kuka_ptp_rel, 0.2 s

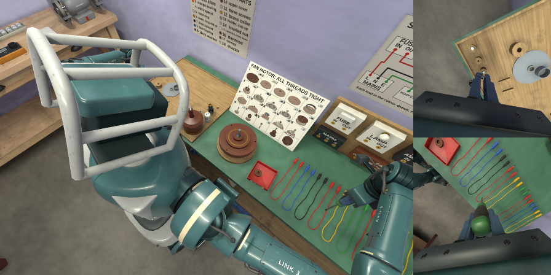R joints 118 83 -111 92 -86 97 -54, 401 -508 272, 0 0 -100, 89 -46 0, 29. L joints 56 89 -74 81 -87 71 45, 349 601 111, 0 0 -100, 81 -59 0, 8. Torso joints 447. Base. Camera -10 -288 928, 36 37 -85, 67 -74 -3

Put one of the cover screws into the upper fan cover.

R: GRIP(0.4)
L: PTP_REL {A1 2.74, A2 1.71, A3 3.81, A4 6.83, A5 -1.37, A6 6.38, A7 7.74}
L: GRIP(5.1)
